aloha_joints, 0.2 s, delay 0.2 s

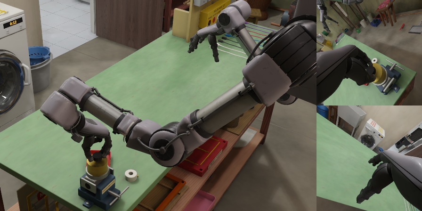R joints 17 1 113 1 -92 1, 530 -276 287, 0 0 -100, 100 0 0, 96, tips 15 -12 123, 26 105 124, 5 106 125, -16 106 122, -40 102 103. L joints 31 19 71 54 -112 -99, 499 326 170, 0 0 -100, 24 97 0, 24, tips 15 -27 125, 22 -66 125, 5 -66 125, -11 -40 66, -27 -37 59. Torso joints 658. Base. Camera -201 990 987, 50 -67 -55, -78 -62 6
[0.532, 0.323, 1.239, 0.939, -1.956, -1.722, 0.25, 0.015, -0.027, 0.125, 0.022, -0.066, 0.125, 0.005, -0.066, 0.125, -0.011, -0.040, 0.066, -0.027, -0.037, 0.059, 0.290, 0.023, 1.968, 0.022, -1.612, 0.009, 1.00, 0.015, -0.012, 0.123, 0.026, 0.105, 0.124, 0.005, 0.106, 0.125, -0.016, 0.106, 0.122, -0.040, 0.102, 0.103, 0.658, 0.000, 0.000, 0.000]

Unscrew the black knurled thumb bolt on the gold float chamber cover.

[0.443, 0.371, 1.366, 1.014, -1.824, -1.482, 0.08, 0.016, -0.040, 0.122, 0.022, -0.060, 0.125, 0.005, -0.060, 0.124, -0.011, -0.040, 0.064, -0.027, -0.037, 0.057, 0.289, 0.022, 1.969, 0.021, -1.613, 0.009, 1.00, 0.015, -0.012, 0.123, 0.026, 0.105, 0.124, 0.005, 0.106, 0.125, -0.016, 0.106, 0.122, -0.040, 0.102, 0.103, 0.658, 0.000, 0.000, 0.000]
